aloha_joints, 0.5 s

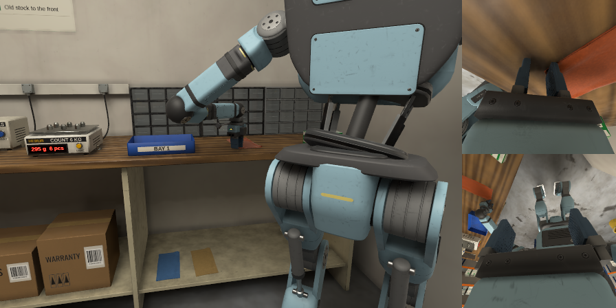R joints 131 1 -96 73 -49 97 -108, 502 97 1495, 0 0 -100, 0 -100 0, 94. L joints -34 46 24 112 51 -87 90, 305 604 879, 1 0 -100, 100 -2 1, 30. Torso joints 411. Camera -863 -145 1162, 81 54 -23, 56 -83 0
[-0.598, 0.808, 0.412, 1.956, 0.883, -1.522, 1.567, 0.32, 2.293, 0.023, -1.679, 1.275, -0.853, 1.700, -1.881, 1.00, 0.411]

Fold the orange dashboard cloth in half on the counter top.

[-0.575, 0.887, 0.451, 2.043, 0.969, -1.626, 1.578, 0.97, 2.294, 0.022, -1.679, 1.275, -0.853, 1.700, -1.881, 1.00, 0.411]
